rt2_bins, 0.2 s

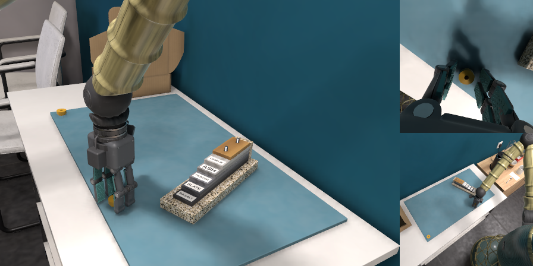R 463 -344 32, 0 0 -100, -17 -99 0, 47. Base. Camera -56 -766 515, 82 37 -45, 43 -90 5

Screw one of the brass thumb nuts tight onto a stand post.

0 128 128 127 128 128 128 222 128 128 128
